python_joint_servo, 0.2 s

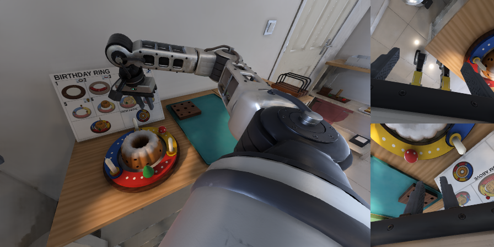R joints 95 58 -84 105 -101 106 109, 456 -320 177, 13 -27 -95, 90 44 0, 28. L joints 105 25 -86 86 -77 101 -118, 465 91 235, 0 0 -100, 0 -100 0, 110. Torso joints 354. Base. Head -54 40. Camera 89 -69 437, 45 -62 -64, -81 -58 0
right.servo_j([1.667, 1.006, -1.465, 1.838, -1.760, 1.843, 1.894])
right.gripper.move(0.028)
left.servo_j([1.840, 0.442, -1.503, 1.500, -1.337, 1.767, -2.052])
left.gripper.move(0.110)
torso.move(0.354)
base.move(0.000, 0.000, 0.000)
head.move(-0.949, 0.699)

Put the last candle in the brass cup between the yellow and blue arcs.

finish()
